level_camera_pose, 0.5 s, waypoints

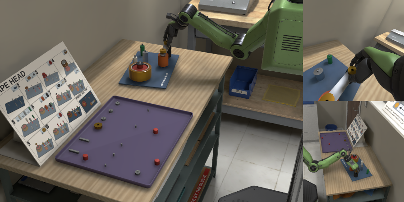R 65 819 1831, -33 94 -2, -8 0 100, 28, tips 13 24 124, 25 67 126, 5 67 125, -10 43 56. Base. Camera 918, -1 54 84, 100 2 0
R516705708467594498492500600028t500500500i500500500m500500500r500500500 B500500500

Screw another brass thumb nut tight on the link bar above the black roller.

R516705708485599500467495594038t502494500i499505500m501505500r500498507
